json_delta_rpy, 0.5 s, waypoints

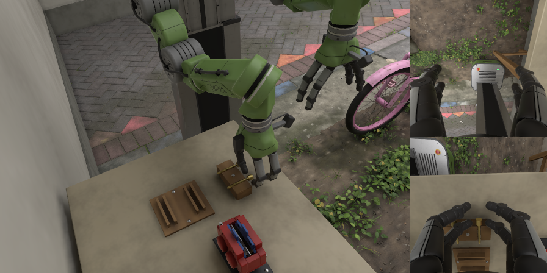R 516 -118 35, 0 0 -100, 100 6 0, 25, tips 18 -20 146, 18 21 147, -18 20 146, -18 -20 146. L 440 130 127, 0 0 -100, 0 -100 0, 126, tips 18 74 147, 18 -74 147, -18 -74 147, -18 74 147. Base. Camera 953 -360 613, -71 21 -67, 38 92 -11

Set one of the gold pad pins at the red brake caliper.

{"right": {"position": {"x": -0.4, "y": -0.5, "z": -5.0}, "rotation": {"roll": 0.1, "pitch": -0.1, "yaw": 0.0}, "index": {"index_x": 0.0, "index_y": -0.1, "index_z": 0.0}, "middle": {"middle_x": 0.0, "middle_y": -0.5, "middle_z": -0.2}, "ring": {"ring_x": 0.0, "ring_y": -0.3, "ring_z": 0.1}}, "left": {"position": {"x": -0.2, "y": 0.0, "z": 0.0}}, "base": {"forward": 0.1, "left": 0.0, "turn_left": 0.0}}
